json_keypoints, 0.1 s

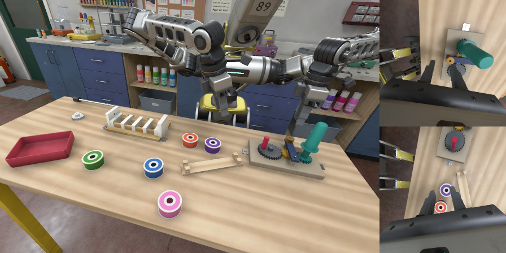R 404 -65 161, -11 30 -95, 94 34 0, 36. L 359 198 130, 0 0 -100, 97 -23 0, 38. Base. Camera 890 -120 411, -83 -7 -56, -12 99 5
{"right": {"points": [416.9, -101.2, 274.8, 377.4, -74.3, 161.2, 430.1, -55.2, 161.3]}, "left": {"points": [359.4, 198.1, 250.3, 386.9, 191.6, 130.2, 330.8, 204.9, 130.4]}, "base": [0.0, 0.0, 0.000]}

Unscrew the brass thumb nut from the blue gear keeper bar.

{"right": {"points": [412.2, -106.8, 263.0, 379.2, -64.6, 152.0, 434.9, -58.4, 152.0]}, "left": {"points": [362.2, 194.6, 246.3, 386.0, 179.2, 126.2, 337.6, 210.5, 126.4]}}
